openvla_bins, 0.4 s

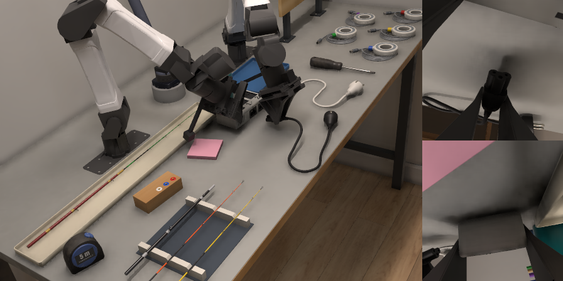R 48 -64 1408, 54 21 82, -77 -28 58, 70. L 175 -58 1357, 40 89 20, 63 -43 64, 23. Camera 1555, -12 -83 -55

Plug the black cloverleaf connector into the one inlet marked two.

128 128 128 127 128 129 202 119 128 154 169 111 155 45
